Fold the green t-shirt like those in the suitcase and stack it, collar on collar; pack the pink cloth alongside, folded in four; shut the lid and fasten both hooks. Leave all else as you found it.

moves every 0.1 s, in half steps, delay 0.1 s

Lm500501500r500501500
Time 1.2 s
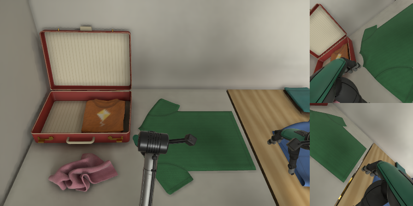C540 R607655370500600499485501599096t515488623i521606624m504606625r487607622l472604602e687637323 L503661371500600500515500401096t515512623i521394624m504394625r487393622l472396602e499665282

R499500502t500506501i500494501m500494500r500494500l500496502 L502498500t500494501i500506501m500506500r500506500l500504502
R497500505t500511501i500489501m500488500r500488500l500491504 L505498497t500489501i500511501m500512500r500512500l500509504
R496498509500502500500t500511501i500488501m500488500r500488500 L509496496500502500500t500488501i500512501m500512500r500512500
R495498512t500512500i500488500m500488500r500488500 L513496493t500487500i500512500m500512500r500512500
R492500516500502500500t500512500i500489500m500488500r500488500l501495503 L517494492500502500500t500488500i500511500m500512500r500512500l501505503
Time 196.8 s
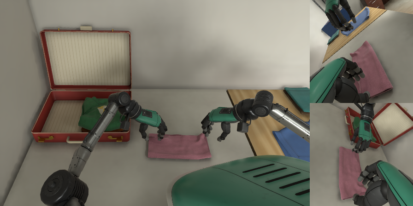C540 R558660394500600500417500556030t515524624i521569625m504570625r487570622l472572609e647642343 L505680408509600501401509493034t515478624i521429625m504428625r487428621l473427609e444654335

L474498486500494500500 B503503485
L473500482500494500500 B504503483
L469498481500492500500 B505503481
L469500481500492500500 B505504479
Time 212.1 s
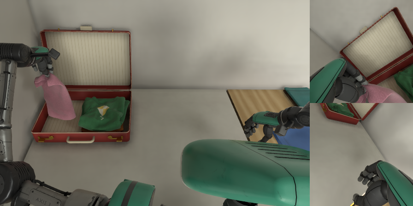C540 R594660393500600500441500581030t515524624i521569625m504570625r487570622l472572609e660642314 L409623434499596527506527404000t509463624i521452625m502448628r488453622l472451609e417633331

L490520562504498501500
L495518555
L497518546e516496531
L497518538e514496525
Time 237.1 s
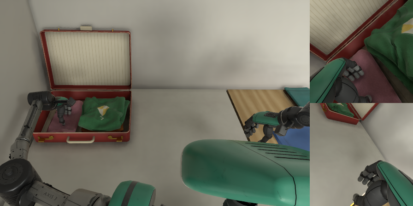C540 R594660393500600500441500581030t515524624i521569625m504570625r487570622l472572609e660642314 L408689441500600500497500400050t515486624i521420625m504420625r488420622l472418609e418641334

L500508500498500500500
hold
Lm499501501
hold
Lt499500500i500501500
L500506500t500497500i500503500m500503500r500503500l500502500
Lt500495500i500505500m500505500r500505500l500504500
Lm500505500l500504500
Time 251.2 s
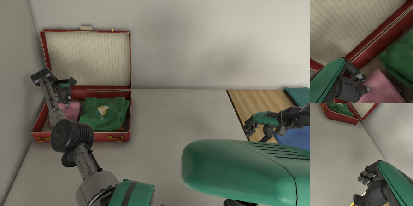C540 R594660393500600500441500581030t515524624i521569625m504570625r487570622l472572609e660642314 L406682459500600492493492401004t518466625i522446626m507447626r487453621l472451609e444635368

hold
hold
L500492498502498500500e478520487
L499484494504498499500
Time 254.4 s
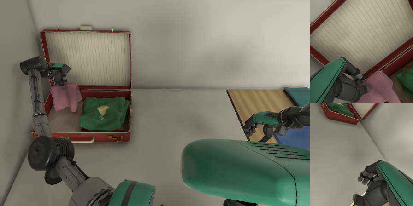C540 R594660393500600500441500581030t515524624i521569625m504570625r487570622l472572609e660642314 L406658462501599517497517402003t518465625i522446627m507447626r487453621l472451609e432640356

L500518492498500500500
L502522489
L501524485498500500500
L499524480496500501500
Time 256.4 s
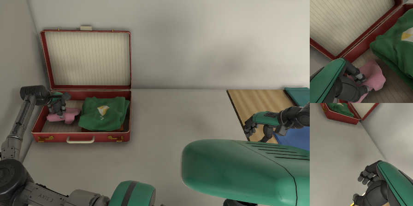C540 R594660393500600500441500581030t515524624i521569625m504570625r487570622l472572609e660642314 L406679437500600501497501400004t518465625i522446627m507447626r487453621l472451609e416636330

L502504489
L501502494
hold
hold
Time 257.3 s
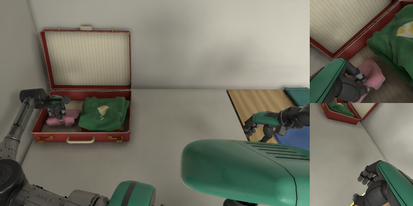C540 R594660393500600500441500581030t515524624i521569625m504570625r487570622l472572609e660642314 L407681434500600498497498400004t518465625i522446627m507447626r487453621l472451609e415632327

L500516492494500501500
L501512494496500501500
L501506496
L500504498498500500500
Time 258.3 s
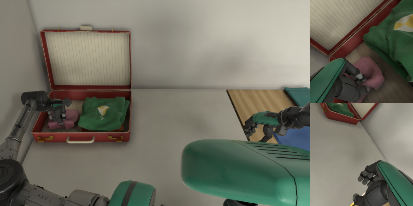C540 R594660393500600500441500581030t515524624i521569625m504570625r487570622l472572609e660642314 L407685432500600495497495400004t518465625i522446627m506447626r487453621l472451609e415633327

L501500494t498507499i500488499m501488499r500483500l500485500
L501500494498500500500t497509499i500486499m500488499l501488500
L499500494498500500500t497509500i500490499m501491500r500493500l501492499
L501500494498500500500i500493499m500495500r500497500
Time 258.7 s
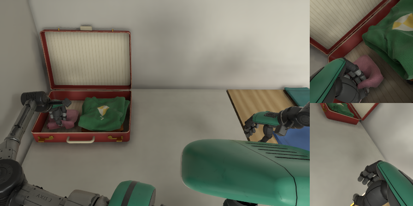C540 R594660393500600500441500581030t515524624i521569625m504570625r487570622l472572609e660642314 L407685431500600493497493400019t516470624i521436625m504436625r487436622l472435610e415632327

L501500494498500500500t500501500m500500501
L501500496498500500500t501499500
L501502496t501493499m499500500r500502500l500502500
L499502496498500500500t501487498i500504500m500501499
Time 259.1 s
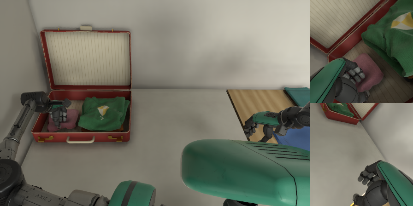C540 R594660393500600500441500581030t515524624i521569625m504570625r487570622l472572609e660642314 L407685430500600492497492400028t515474624i521430624m504432626r487433622l473431609e415631326

L500500498t502482495i500508499m500503498
Lt502484495i499509499
Lt501492497r500501500l500501500
Lt499500500i500502500m500501500
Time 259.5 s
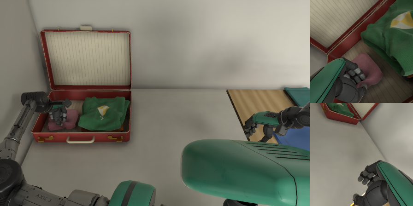C540 R594660393500600500441500581030t515524624i521569625m504570625r487570622l472572609e660642314 L407685429499600491497491400008t517458621i521435624m504434624r487435622l473433609e415631326

L499498496t499505502i500499501m500500501r500502500l500502500
L499500488498500499500t499506503
L500496482t499505502i500499500
L502486481m500501500r500502500l500501500e498484482
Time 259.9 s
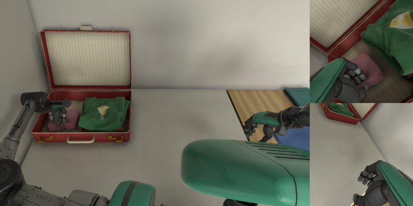C540 R594660393500600500441500581030t515524624i521569625m504570625r487570622l472572609e660642314 L407685428500600491497491400012t516462622i521434625m504434625r487437622l473435609e415630326

L501474485l500502500e498488484
L500464492502500501500t500502500e499488486
L500458498504500501500t500508501i500500501m500499500r500495500l500496500
L496458501506500499500t500508501i500499501r500494500l500494500
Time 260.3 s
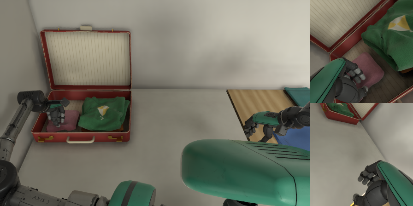C540 R594660393500600500441500581030t515524624i521569625m504570625r487570622l472572609e660642314 L407680426500600491497491400015t515465623i521434625m504435625r487439622l473437609e415627322

L495458505506500499500
L495460512506500499500
L494462516506500501500
L490464519506500501500
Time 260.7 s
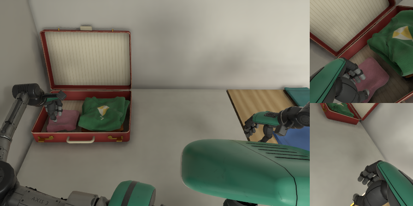C540 R594660393500600500441500581030t515524624i521569625m504570625r487570622l472572609e660642314 L406672427500600495497495400023t515472624i521434626m504434625r487433622l473431609e415627322

L490466519506500501500
L494474518
L495482514502500500500
hold
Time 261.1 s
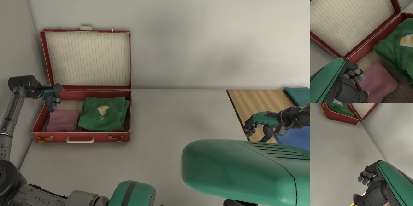C540 R594660393500600500441500581030t515524624i521569625m504570625r487570622l472572609e660642314 L404665431500600499497499400024t515472624i521434626m504434625r487433622l473431609e415631326

hold
hold
L502490501504500501500t500498500i500502500m500501500r500502500l500502500
L505480505508500500500t500496499m501500500
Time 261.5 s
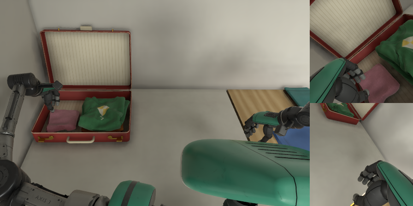C540 R594660393500600500441500581030t515524624i521569625m504570625r487570622l472572609e660642314 L404664432500600499497499400024t515472624i521434626m504434625r487433622l472431609e415632327

L508466506512498499500t501492498i500505499m500501500
L511456510518498500500t500499500i500501500m500500501
L516446515522496499500t500496499i500503499m500501500
L519438518524496498500t500494499i500504499m500502499
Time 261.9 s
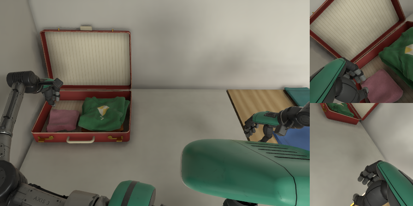C540 R594660393500600500441500581030t515524624i521569625m504570625r487570622l472572609e660642314 L405658434500600509498509400016t516467623i521437625m504435625r487435622l472433609e415629325

L522432522529496499500t500503501i500499500m500501500
L522430523529496501500
L525430525529494499500
L529430528531494499500
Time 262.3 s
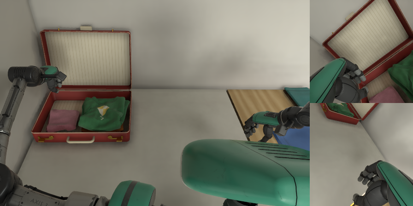C540 R594660393500600500441500581030t515524624i521569625m504570625r487570622l472572609e660642314 L410643439499596528501528404016t515468624i521437625m504436625r487435622l472433609e415626322

L530430530531494501500
L530434532529494501500
L531438534529494501500
L530442538529494501500
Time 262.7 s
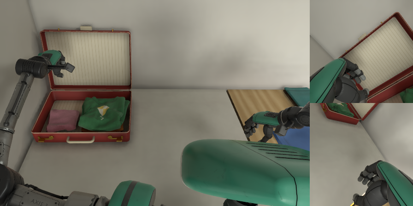C540 R594660393500600500441500581030t515524624i521569625m504570625r487570622l472572609e660642314 L416628447497588548505548412019t515470624i521436625m504436625r487435622l472433609e415628323

L528448541527492502500
L525454545527492502500
L525458552526492504500
L524458556524492505500
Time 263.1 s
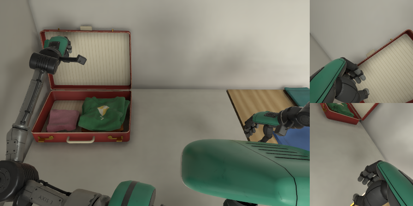C540 R594660393500600500441500581030t515524624i521569625m504570625r487570622l472572609e660642314 L422617456494576564508565424019t515470624i521436625m504436625r487435622l472433609e417637333

L523462562524490507500
L522464565524490507500
L520468567522490507500
L518472568520490507500
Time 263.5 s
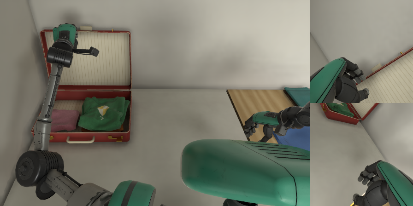C540 R594660393500600500441500581030t515524624i521569625m504570625r487570622l472572609e660642314 L426608470487564576509577437019t515471624i521436625m504436625r487435622l472433609e427646350

L517480562516490506500
L515484552514492507500
L510490541512494505500
L505494528509494502500
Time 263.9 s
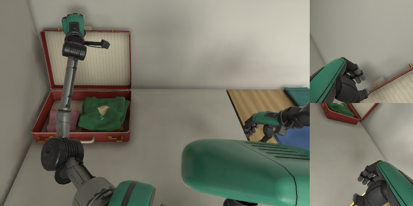C540 R594660393500600500441500581030t515524624i521569625m504570625r487570622l472572609e660642314 L430602483479553582509584447019t515471624i521436625m504436625r487435622l472433609e438646362

L501496514504496501500
L501498504
hold
hold
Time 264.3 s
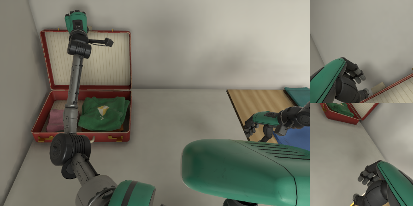C540 R594660393500600500441500581030t515524624i521569625m504570625r487570622l472572609e660642314 L431601487476550583509586451019t515471624i521436625m504436625r487435622l472433609e442646365

L498502511t500497500i500502500m500503500r500503500l500503500
L498504525502500501500t500496499i500501500m500501500r500504500l500504500
L497506538504498501500t501487497i500506499m500503499l500503500
L496508542t500499500i501500500m500501500
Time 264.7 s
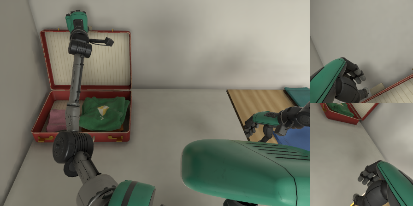C540 R594660393500600500441500581030t515524624i521569625m504570625r487570622l472572609e660642314 L430602490476549584509587451015t515468624i521438625m504437625r487438622l472436609e443645366

L497510540502498501500t500493498i500504499m500503499
L497510532504498501500t499505502i500499501m500501501
L497510523t500498500i500502500m500501500
L499510515t500505502i500499501
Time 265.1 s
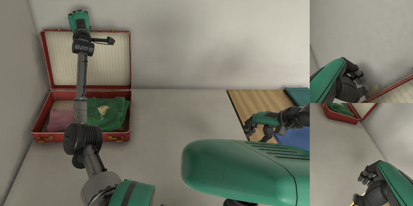C540 R594660393500600500441500581030t515524624i521569625m504570625r487570622l472572609e660642314 L430604498475547584509588453009t515464623i521440625m504439625r487439622l472437609e450641371

L499512504
L500512500
L498512499t500502500m500499500
L500510498
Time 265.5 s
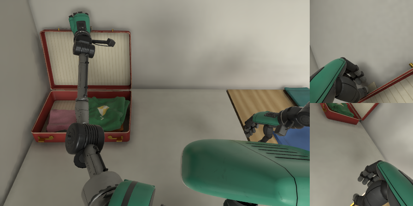C540 R594660392500600500441500581030t515524624i521569625m504570625r487570622l472572609e660642314 L430607499475547585509588454012t515466625i521439626m504440625r487439622l472437609e451641372

hold
Lt499504501
Lt499505501
Lt499506501
Lt499507501
L499504496
L500502492t500508502
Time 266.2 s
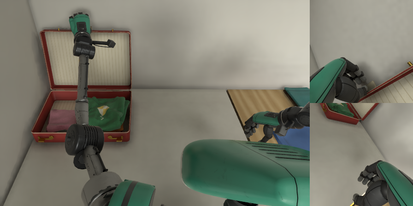C540 R594660393500600500441500581030t515524624i521569625m504570625r487570622l472572609e660642314 L430607499475547585509588454010t515464623i521439626m504439625r487439622l472437609e451643371

L499502486t500509502
L498500482498502499500t500510502
L497500480t500510502
L499502480e474508486
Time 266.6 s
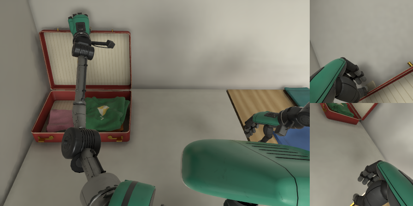C540 R594660392500600500441500581030t515524624i521569625m504570625r487570622l472572609e660642314 L430606496476547585509588453011t515465624i521439626m504439625r487439622l472437609e449645370

L499502480496500501500t500510502e475508483
L499502480
L499502480496502499500t499510502
L499502480t499510502
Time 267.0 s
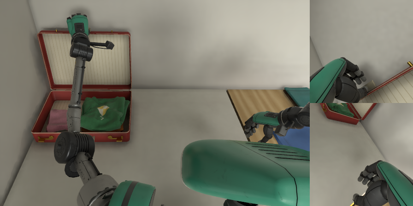C540 R594660392500600500441500581030t515524624i521569625m504570625r487570622l472572609e660642314 L430606491476548584509587452011t515466624i521439626m504439625r487439622l472437609e444646367

L499502480496502499500t499511502
L500504482496502499500
L501506485496502499500
L500506490496502501500t500511502
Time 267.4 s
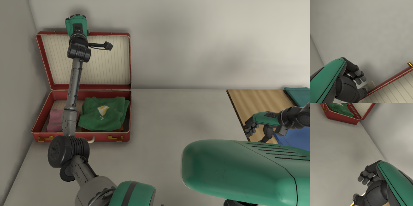C540 R594660392500600500441500581030t515524624i521569625m504570625r487570622l472572609e660642314 L430605487477550583509586450012t515466624i521439626m504439625r487439622l472437609e440647364

hold
hold
hold
L499508496496502499500
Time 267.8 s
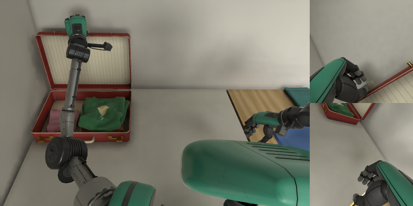C540 R594660392500600500441500581030t515524624i521569625m504570625r487570622l472572609e660642314 L430605486477551583508586450012t515467624i521439626m504439625r487439622l472437609e439648363

L500506492
L499506486494502499500t500511502
L500506482491504498500
L500506475491504498500t500511501
